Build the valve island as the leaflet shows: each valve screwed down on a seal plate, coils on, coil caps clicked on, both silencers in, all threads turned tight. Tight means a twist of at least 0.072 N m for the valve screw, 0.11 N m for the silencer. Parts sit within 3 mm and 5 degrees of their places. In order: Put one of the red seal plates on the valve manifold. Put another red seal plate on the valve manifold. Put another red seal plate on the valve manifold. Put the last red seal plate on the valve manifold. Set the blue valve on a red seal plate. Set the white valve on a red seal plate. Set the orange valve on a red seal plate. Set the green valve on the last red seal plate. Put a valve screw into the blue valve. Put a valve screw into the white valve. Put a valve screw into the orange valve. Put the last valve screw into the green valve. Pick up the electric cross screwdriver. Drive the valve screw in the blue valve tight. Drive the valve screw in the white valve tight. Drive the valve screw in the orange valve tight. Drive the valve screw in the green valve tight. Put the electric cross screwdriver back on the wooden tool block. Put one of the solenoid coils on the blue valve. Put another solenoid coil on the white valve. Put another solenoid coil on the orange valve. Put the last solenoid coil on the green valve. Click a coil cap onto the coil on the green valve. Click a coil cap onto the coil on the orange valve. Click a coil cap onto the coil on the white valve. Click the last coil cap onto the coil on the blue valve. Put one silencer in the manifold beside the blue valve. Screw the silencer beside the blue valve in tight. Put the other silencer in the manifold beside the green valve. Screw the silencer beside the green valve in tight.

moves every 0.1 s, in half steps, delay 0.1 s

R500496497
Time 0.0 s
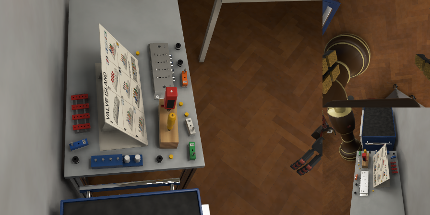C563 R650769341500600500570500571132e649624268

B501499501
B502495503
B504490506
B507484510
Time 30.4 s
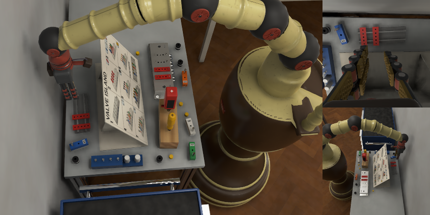C563 R442771396501600500484500599030e539661405

R497606500
R503606503
R503602503
R504598505
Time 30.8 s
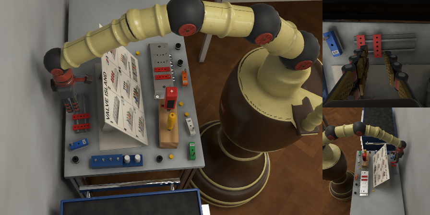C563 R441791396501600500484500599030e535670404

R504580505
R504554505
R503524503
R505506503
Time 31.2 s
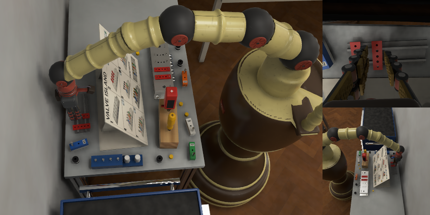C563 R441806396501600500484500599030e531680404

hold
hold
hold
hold
R503516503
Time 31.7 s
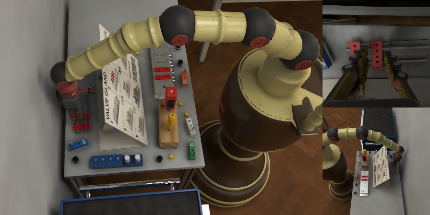C563 R441806396500600500484500599030e531681404

R503534503
R504534502500498500500
R501518502
R501502502
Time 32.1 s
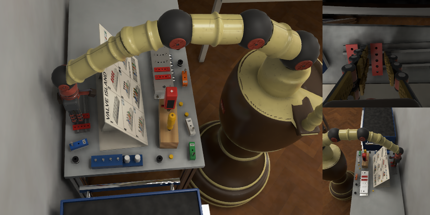C563 R441813396501600500484500599030e530685404

hold
hold
R503500503500500500490
hold
hold
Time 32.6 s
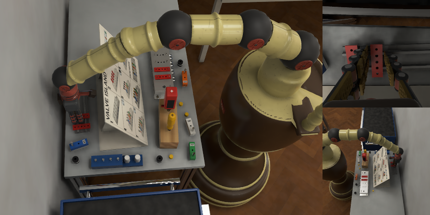C563 R441813396500600500484500599029e530685404

hold
hold
hold
hold
R504498502500500500496
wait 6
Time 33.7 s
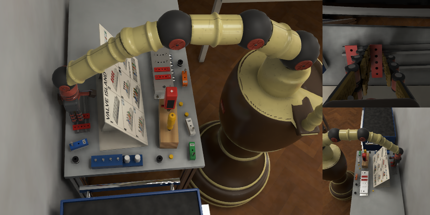C563 R441813396500600500484500599022e530685404

hold
hold
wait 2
R503474503
R503446503
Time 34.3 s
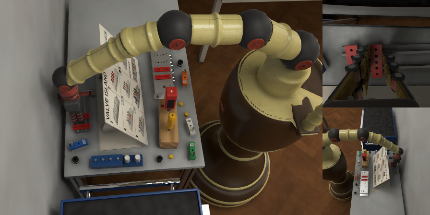C563 R441813396500600500484500599022e530685404

R500410500
R503394500
R501384502
R503384503
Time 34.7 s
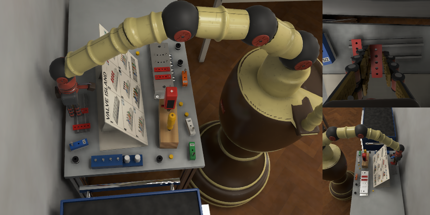C563 R441797396499600500483500599022e533674404

R507384505
R510384510
R520388518
R530390524
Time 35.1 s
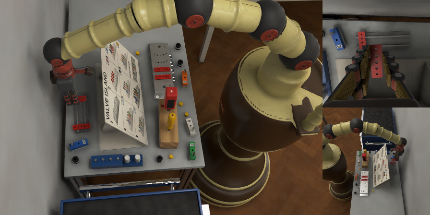C563 R443771397499600500483500599022e542657406

R544398534499502498500
R552408545
R566426555
R575444563502502499500
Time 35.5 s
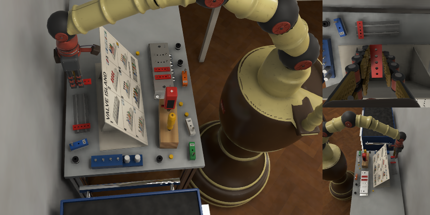C563 R452751405499600499484500599022e554641410

R583464569
R587480571500502497500
R590498571500502497500
R587510571
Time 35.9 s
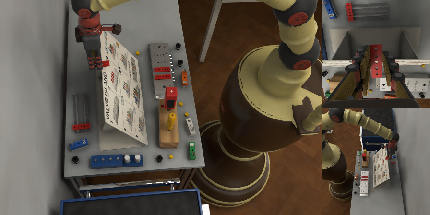C563 R467745417499600500485500599022e564632415

R586522569502502499500
R584530568
R583538566502502499500
R580544563
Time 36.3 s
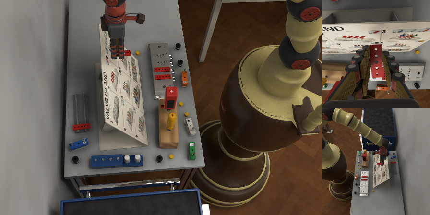C563 R485749432499600500487500599022e575626421

R578552560502502499500
R575556560500502500500
R573562557
R569564555502502499500
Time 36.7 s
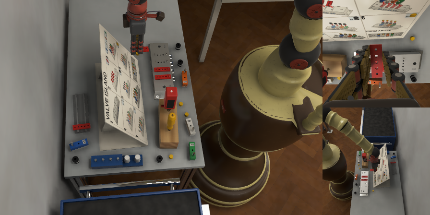C563 R501761445499600499488500599022e581625426

R566570552
R562576547
R558584543
R550588536
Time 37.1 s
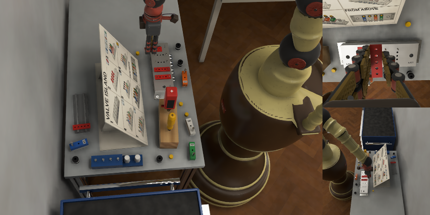C563 R516779458500600499489501599022e579630435

R538590528500502500500
R528586518
R516566510
R507542502
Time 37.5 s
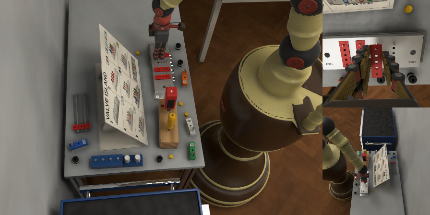C563 R524798464501600499490501599022e572640442

R503518497
hold
hold
R502496499
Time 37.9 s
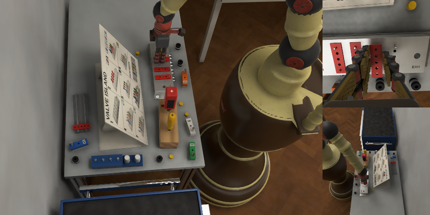C563 R524802464500600499490501599022e571641443

hold
hold
hold
R502496496
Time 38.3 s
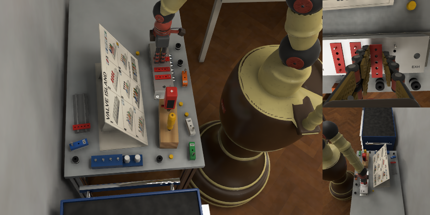C563 R524802464500600499490501599022e570641443

hold
hold
R502498499
hold
R502500499501500502500
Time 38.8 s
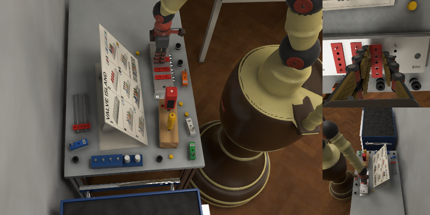C563 R524802464500600499490501599022e570641443

R500504497
R502508496
R500512497
R502514499
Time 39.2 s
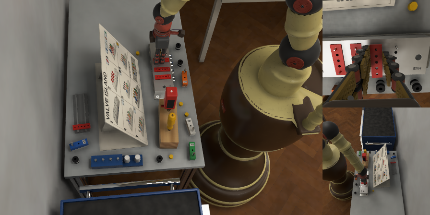C563 R524804463500600500490500599022e569643443

R502516499
R502514499501500502500
hold
hold
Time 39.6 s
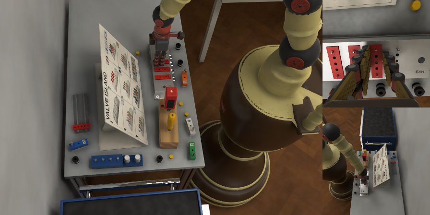C563 R524807463500600500490500599022e568645444

R502500499500500500510
R502500499500500500505
hold
hold
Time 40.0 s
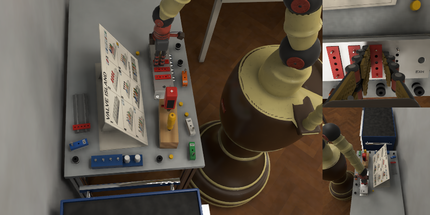C563 R524807463500600500490500599024e568645444

hold
hold
hold
hold
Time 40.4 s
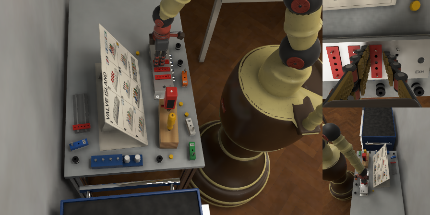C563 R524807464500600500490500599026e568645444

R503482497
R502456496501500502504
R495422491
R490400485
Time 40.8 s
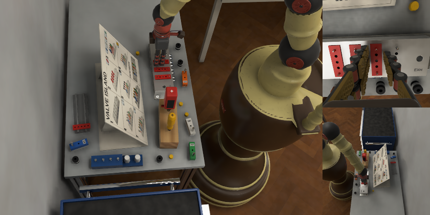C563 R523801463499600500490499599027e572639441

R477392475
R468396464
R455404454
R448410449499498498500
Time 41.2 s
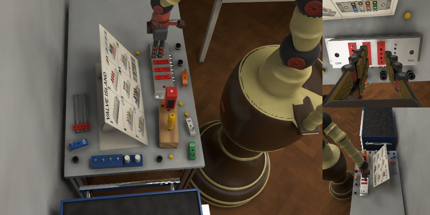C563 R519782458499600501490499599030e580630435

R443416443
R439422439
R437428436
R434434432
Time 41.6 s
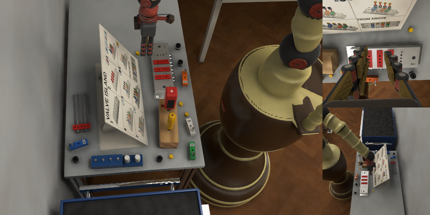C563 R507765447499600501489499599030e582624427

R432442429499498498500
R429448429
R426456426498498501500
R425460424498498501500
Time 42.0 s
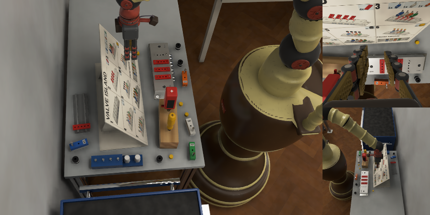C563 R490751430500600501488499599030e577625419

R425468424498498501500
R425476424498498501500
R422486424498498501500
R421494423498498501500
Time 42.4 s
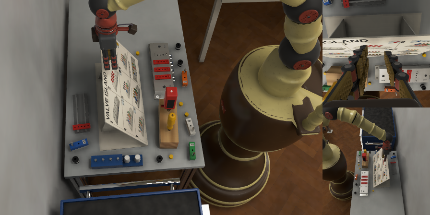C563 R475746416500600501487499599030e569629414

R422508424498498501500
R425520424
R430538431500498503500
R435554437
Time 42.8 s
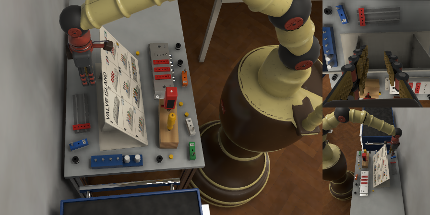C563 R458748399501600501486499599030e556640407

R447574448498498501500
R457588460
R473600473
R486606486498500504500
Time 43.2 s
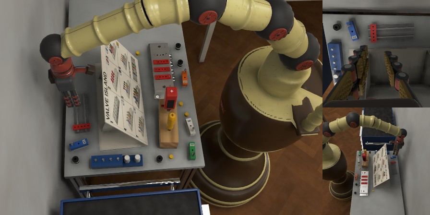C563 R445763386501600501484499599030e543656400

R495610497
R500610503
R503608503
R504604505
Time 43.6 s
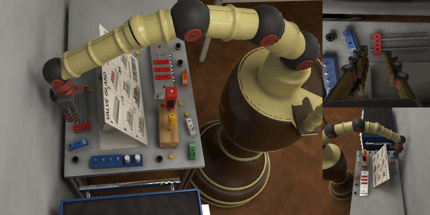C563 R443786384501600501484499599030e536669398

R504584505
R504558505
R504528505
hold
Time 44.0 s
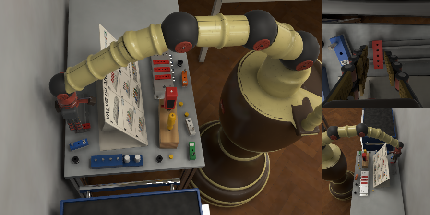C563 R443805384500600501484499599030e532680397

hold
hold
hold
hold
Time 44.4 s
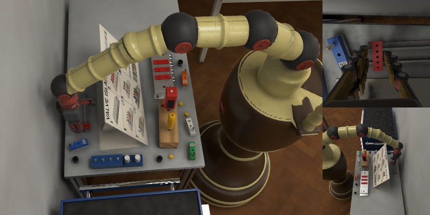C563 R443806384500600501484499599030e532681398

R504498505
hold
R504496505
hold
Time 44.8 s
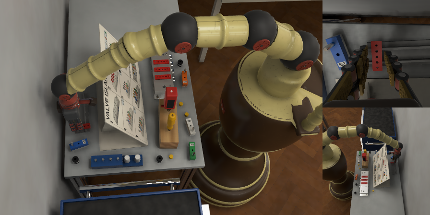C563 R443807385500600501484499599030e532680398

hold
hold
R503516503
R503532503
R503534503
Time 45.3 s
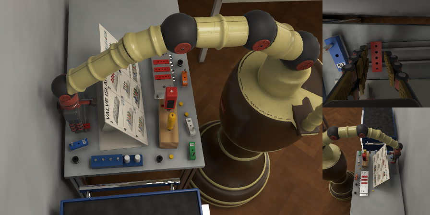C563 R444811385500600501484499599030e531683398

R500516503
hold
hold
hold
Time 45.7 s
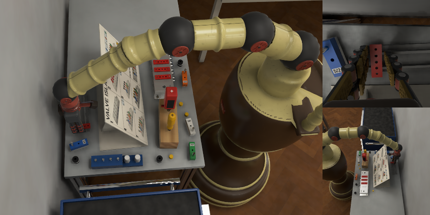C563 R443813385500600500484499599030e531685398

R504500502499500498489
hold
hold
hold
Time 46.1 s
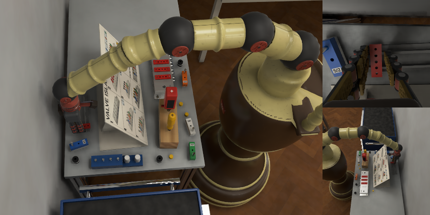C563 R443813385500600500484500599025e531685398

R503498500
hold
hold
R501498502500500500496
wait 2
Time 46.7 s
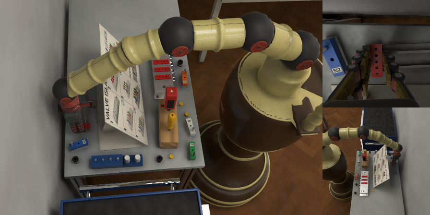C563 R443813385500600500484500599022e531685398

hold
hold
hold
hold
R501474502
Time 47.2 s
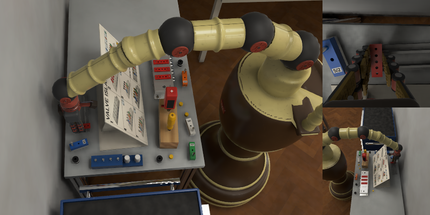C563 R443813385501600500484500599022e531686398

R501446502
R501412502
R505394503
R504384502
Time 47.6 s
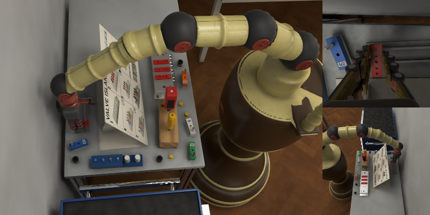C563 R443801385500600500484500599022e534674398

R503384503
R505386506
R509386511
R518388519
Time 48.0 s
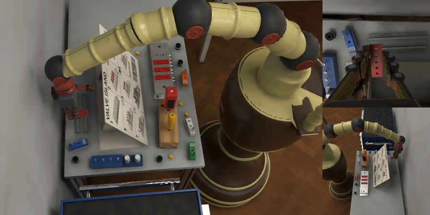C563 R444777385500600500484500599022e540661400

R527392530
R538398544
R547408554
R558424564500502500500
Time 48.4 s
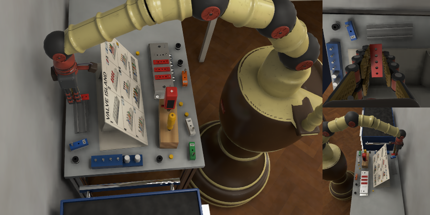C563 R450756392499600500484500599022e550646404

R564442572
R572462578500502497500
R573476582
R577490584500502497500
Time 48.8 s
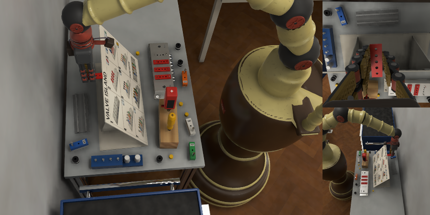C563 R462746405499600500485500599022e560636410

R574500584
R576512583502502499500
R576520583
R574528581502502499500
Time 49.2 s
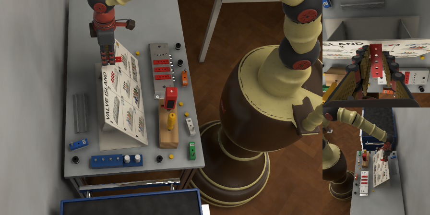C563 R479747425499600500487500599022e574627419

R572532578
R571540577
R569544575502502499500
R568548571
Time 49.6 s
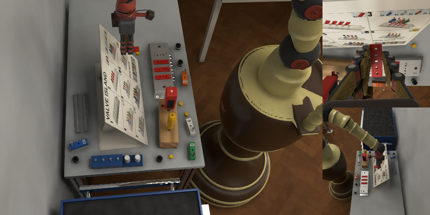C563 R492754440500600499487501599022e578625424

R567552569
R563558567
R562562566502502499500
R558566561
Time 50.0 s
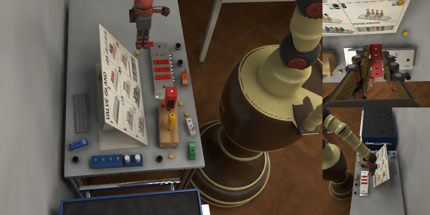C563 R508767457500600499488501599022e581627433

R557574557
R550580552
R545584546501502502500
R536586535
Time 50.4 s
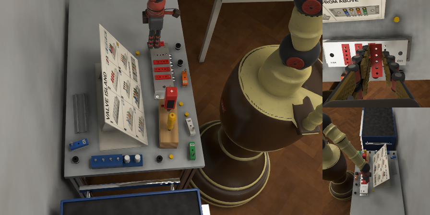C563 R519784469500600499489501599022e577634442

R526584525
R515566511
R505542503503500500500
R503518497
